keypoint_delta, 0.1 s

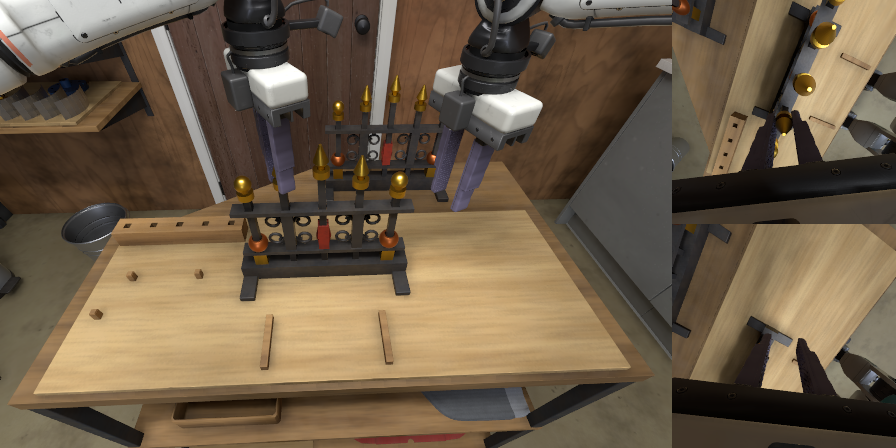R 176 312 369, 1 100 0, 41 0 -91, 39. L -83 287 374, 1 100 0, 55 0 -83, 24. Base. Head -3 46. Camera 531, 0 72 70, 100 0 0

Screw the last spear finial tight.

R500500500500500500500500500 L500500499478500501519500503 B500500500 E501500
